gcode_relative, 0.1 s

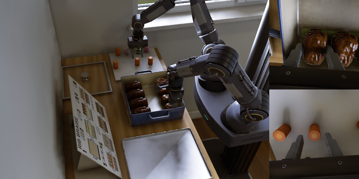R 418 -436 944, 0 0 -100, 100 -1 0, 45. L 335 -19 920, 0 0 -100, 0 -100 0, 49. Base. Camera 729 889 1946, -16 -71 -68, -98 22 0

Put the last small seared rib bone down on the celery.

T2 G91 G1 X0.0 Y0.0 Z0.0 A0.0 B0.0 C0.0 S63.7
